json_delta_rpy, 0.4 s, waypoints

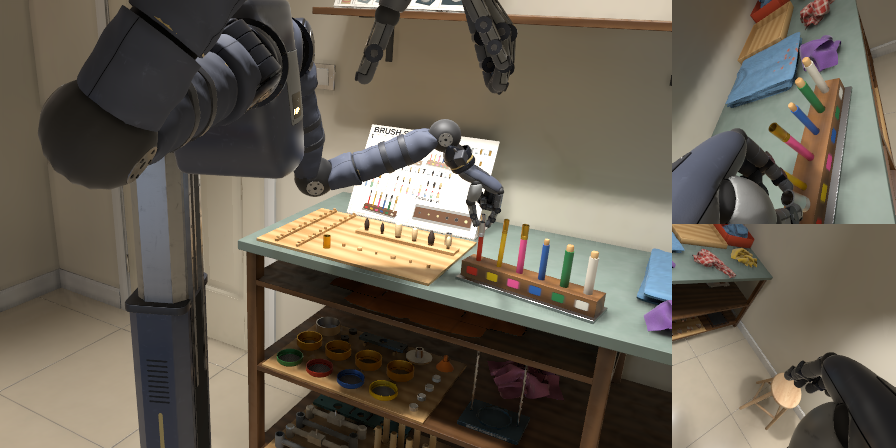R 316 -469 582, 0 0 -100, 100 0 0, 96, tips 15 -12 123, 21 106 124, 4 106 125, -13 107 122, -28 104 102. L 512 357 169, 0 0 -100, -99 -11 0, 4, tips 15 -32 124, 16 -59 126, 6 -44 67, -10 -41 59, -22 -41 54. Base. Camera 281 -1073 643, -7 94 -33, 100 9 3

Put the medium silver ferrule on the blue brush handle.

{"right": {"position": {"x": -0.2, "y": -0.7, "z": -0.1}, "rotation": {"roll": 0.1, "pitch": 0.0, "yaw": 0.0}}, "left": {"position": {"x": 112.5, "y": -24.6, "z": 42.0}, "rotation": {"roll": 0.3, "pitch": -0.2, "yaw": -7.6}, "grip": 0.00, "thumb": {"thumb_x": 0.7, "thumb_y": -7.9, "thumb_z": -1.6}, "index": {"index_x": 1.0, "index_y": 7.2, "index_z": -2.1}, "middle": {"middle_x": -0.1, "middle_y": 0.1, "middle_z": -0.2}, "ring": {"ring_x": 0.0, "ring_y": -0.1, "ring_z": -0.1}, "little": {"little_x": 0.3, "little_y": 0.0, "little_z": -0.1}}, "base": {"forward": 0.0, "left": 0.1, "turn_left": 0.0}}
